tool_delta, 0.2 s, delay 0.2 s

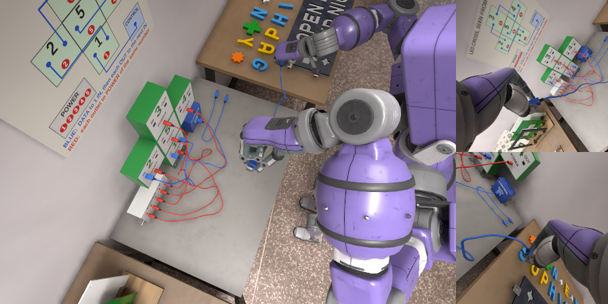R 200 847 682, 7 94 34, -98 0 21, 1, tips 16 37 124, 16 61 125, 6 45 63, -10 43 55. L 46 489 166, -22 91 -34, 84 0 -54, 2, tips 14 -35 124, 16 -60 125, 7 -45 63, -11 -43 55. Base. Camera 1094, -1 93 36, 100 1 0

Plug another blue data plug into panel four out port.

R500500500500500500499t503524490i505476490m500500500r500500500 L500500500500500500498t501487496i502511496m500500500r500500500 B500500500
